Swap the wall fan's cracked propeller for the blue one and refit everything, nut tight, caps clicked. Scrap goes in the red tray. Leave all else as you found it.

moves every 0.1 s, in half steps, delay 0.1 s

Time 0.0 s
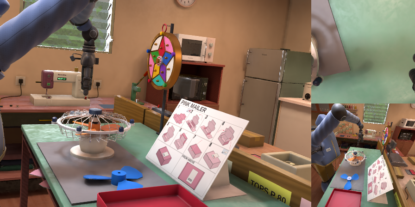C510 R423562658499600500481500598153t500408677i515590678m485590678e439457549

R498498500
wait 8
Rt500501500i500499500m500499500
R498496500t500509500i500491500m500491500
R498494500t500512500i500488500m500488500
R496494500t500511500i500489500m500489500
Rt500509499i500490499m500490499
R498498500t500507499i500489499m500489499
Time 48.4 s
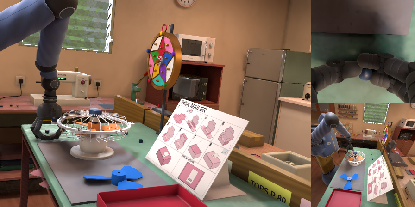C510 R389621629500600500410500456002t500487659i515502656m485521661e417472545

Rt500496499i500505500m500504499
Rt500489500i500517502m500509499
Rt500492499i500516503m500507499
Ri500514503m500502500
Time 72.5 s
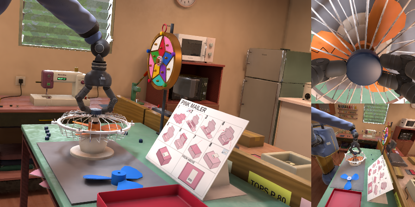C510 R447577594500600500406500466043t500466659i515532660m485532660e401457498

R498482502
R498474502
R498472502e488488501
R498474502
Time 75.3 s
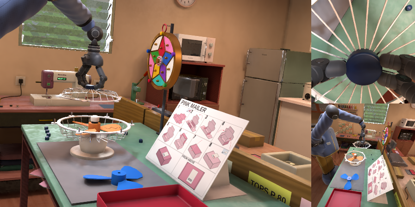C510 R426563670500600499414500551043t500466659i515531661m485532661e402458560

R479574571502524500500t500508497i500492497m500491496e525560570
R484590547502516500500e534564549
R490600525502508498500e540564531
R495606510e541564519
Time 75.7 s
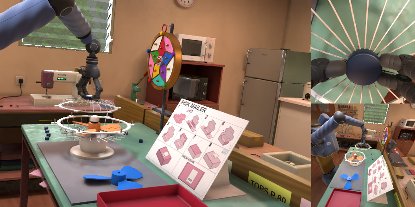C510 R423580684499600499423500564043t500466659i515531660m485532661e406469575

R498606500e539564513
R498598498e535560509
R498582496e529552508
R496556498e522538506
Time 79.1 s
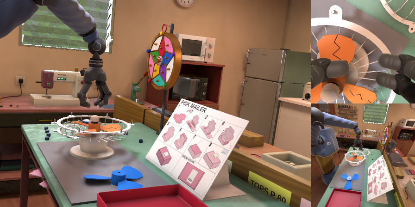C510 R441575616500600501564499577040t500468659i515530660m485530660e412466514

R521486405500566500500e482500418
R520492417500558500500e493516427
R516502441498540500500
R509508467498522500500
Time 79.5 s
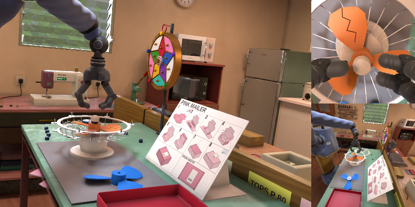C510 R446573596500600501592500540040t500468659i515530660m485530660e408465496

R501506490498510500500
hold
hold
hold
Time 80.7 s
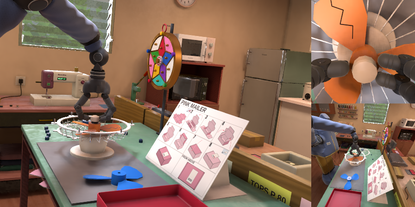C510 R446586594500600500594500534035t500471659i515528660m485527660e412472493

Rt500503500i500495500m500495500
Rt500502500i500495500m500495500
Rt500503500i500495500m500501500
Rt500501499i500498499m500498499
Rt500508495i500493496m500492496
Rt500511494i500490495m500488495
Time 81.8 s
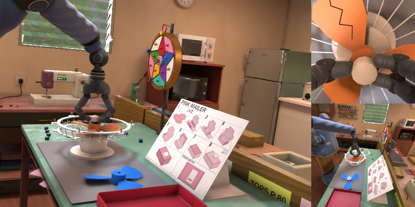C510 R446586594500600500594500535025t500475658i515522660m485523659e412472493

R498500500500450500500t500516492i500486494m500486494e496494504
R498500500500436500500i500485493m500486494
R498500500500434500500
R498500500500456500500
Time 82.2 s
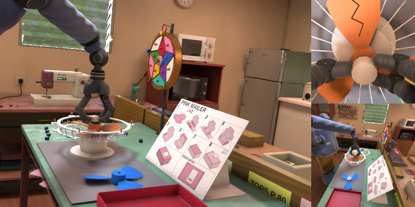C510 R446586594500600500576500564025t500475658i515522660m485522659e411471494

hold
hold
hold
R498500500498474500500e496492506
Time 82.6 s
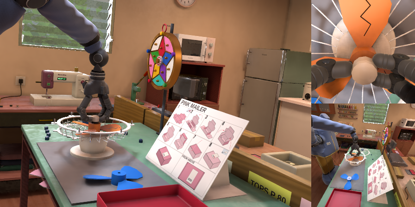C510 R446586594500600500567500574025t500475658i515522660m485522659e411470494

R498500500498444500500
R498500500500422500500e489484507
R500500500500410500500
R500500500500402500500e489484509
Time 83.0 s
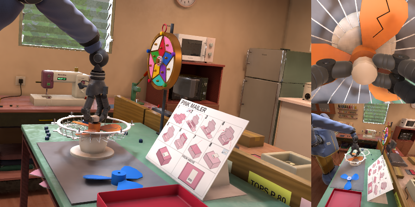C510 R447586594500600500530500595025t500475658i515522659m485522659e409467495

R500500502500402500500
R500500502500402500500e487482511
R500500502500402500500
R500498502498400500500e487478517
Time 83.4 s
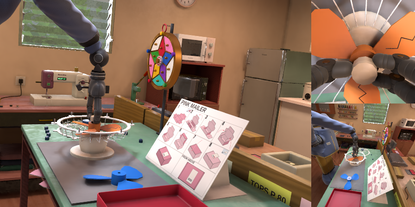C510 R447586594500600500452500588025t500475658i515522659m485522659e405462498

R500498504498400500500
R500498504500402500500e485478517
R500496504500402500500
R498496504500400500500e482476521
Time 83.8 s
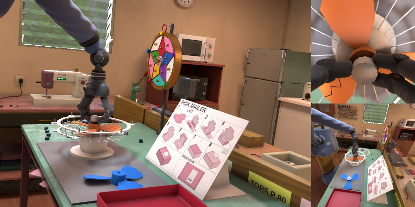C510 R447586594500600500409500542025t500475658i515522660m485522660e402458500

R498496504500398500500
R498496506500398500500e482478521
R498496506500398500500
R496496506500396500500e480476525
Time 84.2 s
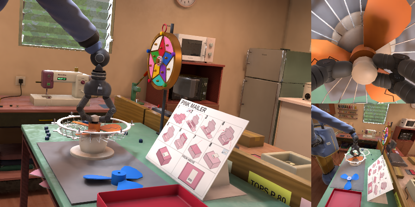C510 R447586594499600500408500460025t500475658i515522660m485522660e397452505

R496496506500396498500
R496496506500398498500
R496496504500398500500e480478527
R494496504498398500500
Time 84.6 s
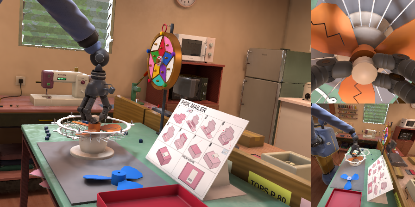C510 R447586594500600500461500408025t500475658i515522660m485522660e392446510

R494496504498398500500
R494496504500398500500e478480524
R494496502500398500500
R494496502500398500500e478480528
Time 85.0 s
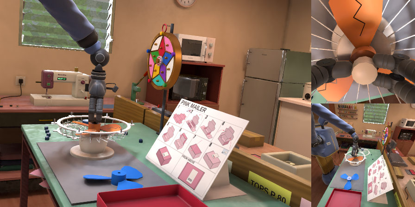C510 R447586594500600500525500403025t500475658i515522660m485522660e388442515

R494498502500398500500
R494496502500400500500e493494510
R494496500500404500500e509506491
R496498500500416500500e526522470
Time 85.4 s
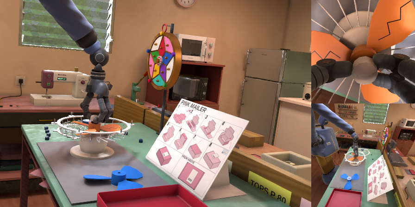C510 R447586594500600500588500453025t500475658i515522660m485522660e384439519

R496496500500432500500t500511495i500490496m500490496e535530461
R496496500500460500500t500503499i500497499m500497499e531528466
R496498502500482500500t500499500i500501500m500501500
R496498502t500498500i500502500m500502500e513512489
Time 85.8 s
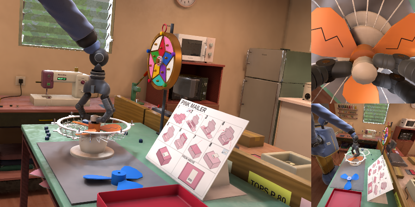C510 R446586594500600500599500485027t500474658i515523660m485523660e389443513

Rt500497500i500503500m500503500
Rt500496500i500503500m500503500
Rm500503500
Rt500499500i500502500
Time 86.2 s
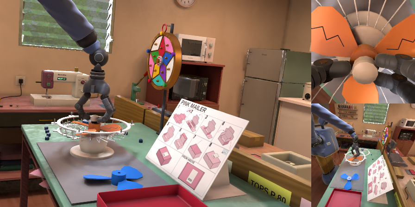C510 R446586594500600500599500485033t500471658i515526660m485526660e390444512

R498498502500508500500i500502500e513512489
R498498502500532500500e541540463
R500498502500558500500e560562446
R500498502500582500500
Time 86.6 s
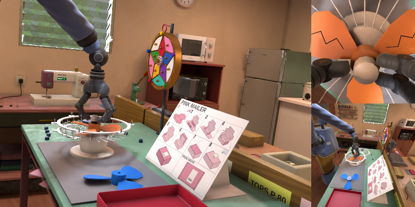C510 R446586594500600500595500470035t500470658i515528661m485528660e393447509

R498498504500596500500
R496496506498600498500
R498496504498602500500
R500496502500602500500e521528486
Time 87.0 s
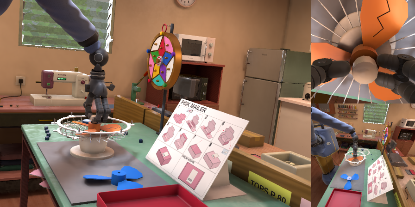C510 R446585595500600500545500411036t500470658i515528661m485528660e402457501

R500498500500602500500
R500498502500602498500
R500498504500602498500e521526488
R500498502500602500500
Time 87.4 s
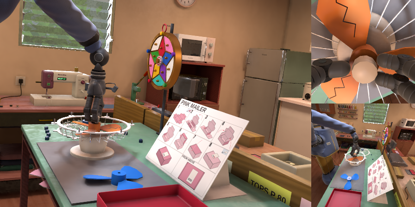C510 R447586595500600500481500402036t500470658i515528661m485528660e405461499

R500496500500600500500e517524489
R498498500500600500500
R498498500500598500500
R498498500500598500500e517524491
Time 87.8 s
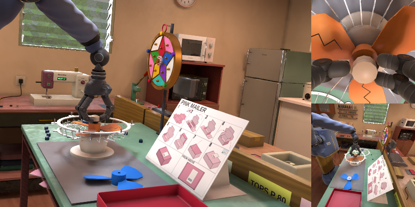C510 R447586594500600500415500447036t500470658i515528661m485528660e409468495

R498498500500598500500e508510497
R498498502500594500500e504506500
R498496502500592500500
R498498500500592500500
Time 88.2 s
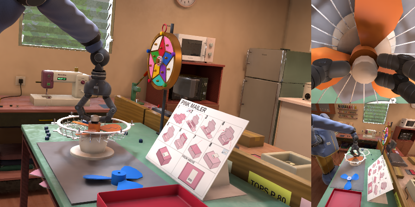C510 R447586594500600500400500506036t500470658i515528661m485528660e410469495

R498498498500594500500e513520493
R496498500498598500500
R494496502498598500500
R496498502500598500500e515524491
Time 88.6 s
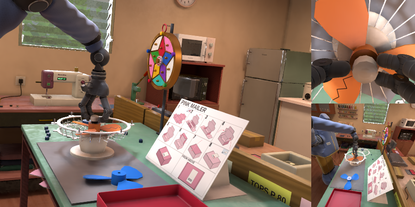C510 R447586594500600500428500570036t500470658i515528661m485528660e412473493

R496498500500598500500
R496498500500598500500e511520491
R496498502500598498500
R496498502500598498500
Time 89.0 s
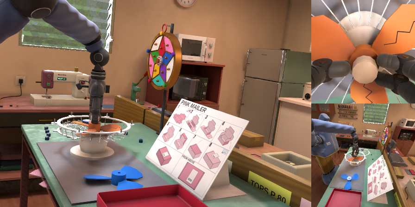C510 R447586593500600500501500600036t500470658i515528661m485528660e415478491

R496498502500598500500e512522495
R496498502500598500500
R496496504500598500500e510518497
R496498504500590500500e498496502
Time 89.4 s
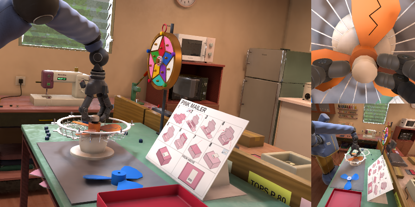C510 R447586594500600500567500574036t500470658i515528661m485528660e417482490

R496498504500580500500t500501501i500499500m500499500e477460510
R496496502500558500500t500506501i500494500m500495500e475456510
R496494502500530500500t500505500
R500498500500494500500t500504500i500494500m500495500
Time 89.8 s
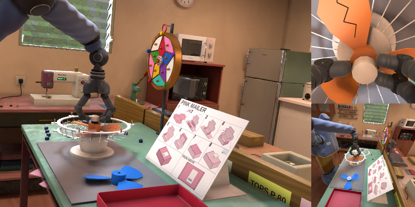C510 R446585594500600500592500540030t500473659i515526661m485526661e414475493

R500500500500460500500t500498499i500494499m500500499
R498498500500432500500t500500499i500498499m500498499e492488501
R498498500500410500500t500504497i500497498m500495498
R498498500500400500500t500509496i500495497m500492497e488482503
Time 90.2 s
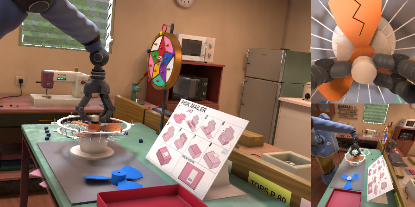C510 R447586594500600500566500575028t500473658i515522660m485524660e412472493

R500498500500398500500t500509496i500493497m500492497
R500496500500400500500t500509497i500492497m500492497e488482505
R500496500500400500500
R500496502500400500500m500491497e487480509
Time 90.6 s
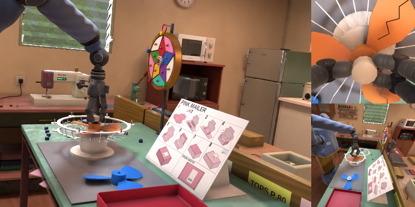C510 R447586594500600500508500600025t500475658i515522660m485524660e410469494

R500496502500400500500
R500496502500400500500e487480511
R500498502500400500500
R500496504500400500500e485478515
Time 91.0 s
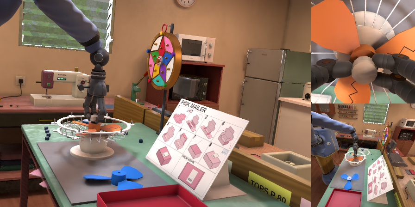C510 R447586594500600500439500579025t500475658i515522660m485524660e407464496

R500496504500400500500
R500496504500400500500e485478517
R500498504500398500500
R498498504500398500500e485478519
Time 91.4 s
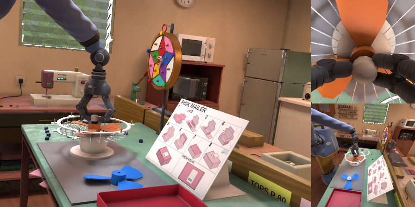C510 R447585594499600500401499517025t500475658i515522660m485523660e403459499

R498498504500400500500
R498498504500400498500
R498498504500400498500e483478519
R496498504500400500500
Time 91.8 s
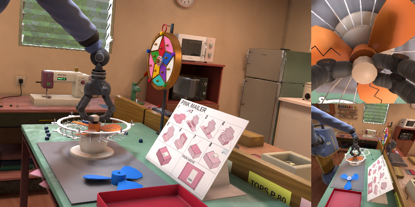C510 R447585594500600500416500446025t500475658i515521660m485523660e399454503

R496498504498400500500e480478525
R496498504500400500500
R496498504500400500500e480478523
R496498504500400500500
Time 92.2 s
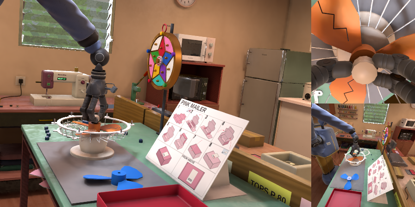C510 R447585594500600500483500401025t500475658i515521660m485524660e393448509

R496498502500400500500
R496498502500400500500e480480523
R494498502500400500500
R494498502500400500500
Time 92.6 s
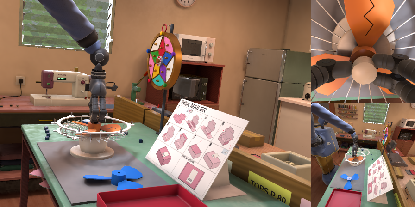C510 R447585594500600500554500416025t500475658i515521660m485523660e388443514

R496498500500400500500e478480526
R496498500500402500500
R496498500500412500500e502500502
R496498500500422500500t500507497i500493497m500492497e528524468
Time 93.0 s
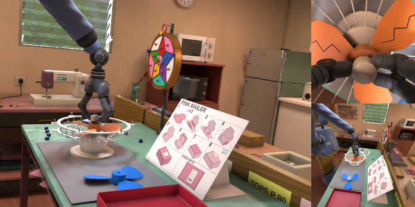C510 R447585594500600500593500463025t500475658i515521660m485524660e384439519

R498498500500444500500t500503499i500497499m500496499e535532461
R498498500500470500500t500499500i500501500m500500499e528526474
Rt500498500i500502500m500502500
Rt500497500i500503500m500503500
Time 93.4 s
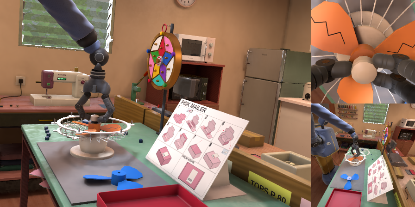C510 R447585594500600500600500497027t500474658i515522660m485524660e389443513

Rt500496500i500504500m500504500
R498498502500500500500
Rt500499500i500503500
Ri500503500
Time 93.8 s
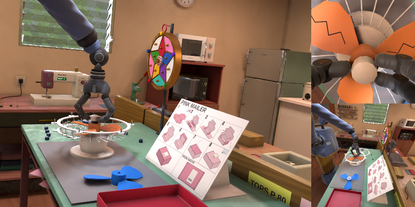C510 R446585594500600500600500497035t500470658i515526660m485528660e389443512

R496498502500520500500i500502500e528528474
R496498502500546500500e556558446
R500498500500572500500e560564446
R502498502500590498500
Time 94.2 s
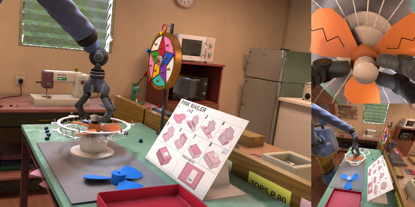C510 R447585594500600500595500467035t500471658i515528660m485528660e397452504

R498498506500598500500
R496496506500600500500
R498496504498600500500e521526490
R500498502498600500500
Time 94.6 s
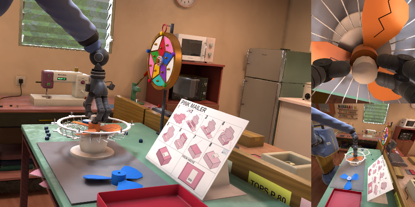C510 R447585594500600500556500417036t500471658i515528660m485528660e401457501

R498498502500600500500e519524489
R500498502500600500500
R500498500500600498500
R500498502500600498500e519526489
